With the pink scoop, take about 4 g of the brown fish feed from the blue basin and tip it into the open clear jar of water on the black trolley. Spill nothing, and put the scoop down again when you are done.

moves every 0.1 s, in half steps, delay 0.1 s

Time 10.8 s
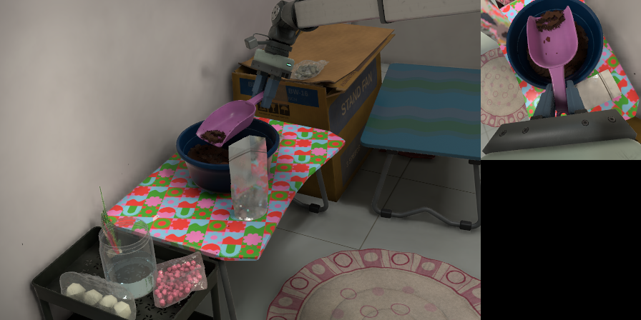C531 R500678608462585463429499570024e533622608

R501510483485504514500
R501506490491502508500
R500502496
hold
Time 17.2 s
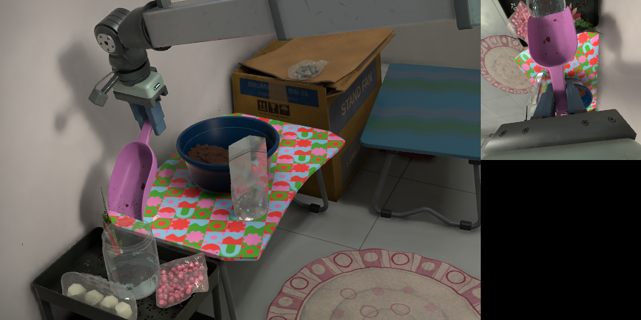C531 R448648532511598518415500552024e464585511

R555502588486506508500
R557508592488508507500
R558512593488510507500
R557514592488510507500
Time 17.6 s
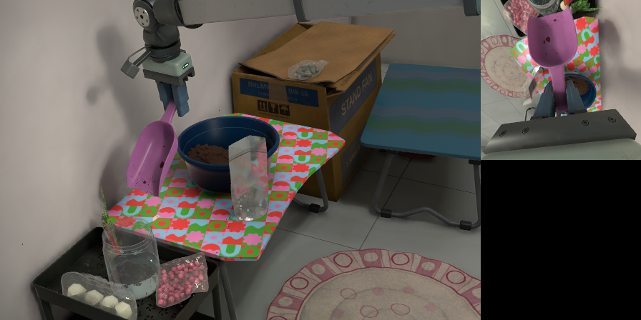C531 R460648550505600508417500556024e476585532

R558516593488510507500
R558518593490510506500
R559520591491510508500
R558520589491510508500
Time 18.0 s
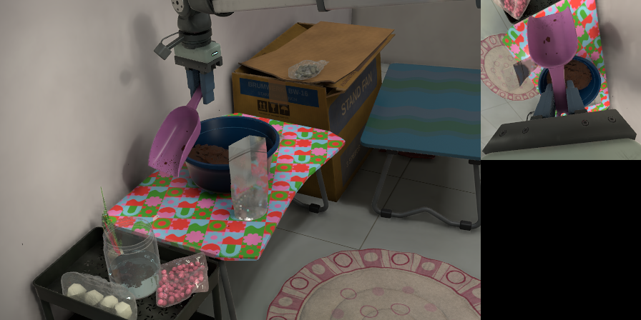C531 R472652569500600500422501562024e490588553

R559522591489510509500
R557522587489510509500
R559526588491510508500
R559528588491510508500
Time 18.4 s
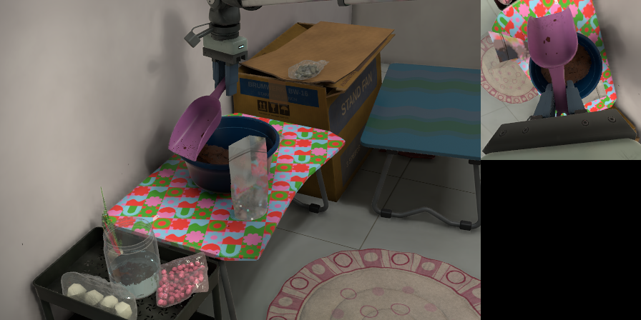C531 R484656587494599492426500568024e504593574

R555530581491508508500
R551532574492508510500
R545538564494508509500
R539544556494506506500
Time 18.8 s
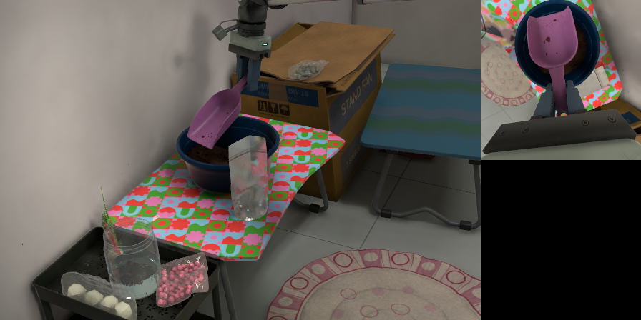C531 R496663603487598487431500572024e517600592

R533556541494504506500
R522564528496502505500
R516566518
R512560511498500501500
